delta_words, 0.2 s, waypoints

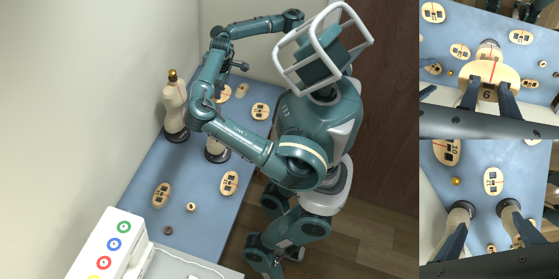R 27 1315 1359, -7 98 -20, 94 0 -35, 77. L 40 1202 1192, 0 100 0, -34 0 -94, 29. Base. Camera 1567, 0 78 63, 100 0 0

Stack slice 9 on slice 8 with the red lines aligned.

L down 13 tipaway 0 close 3 B500500500
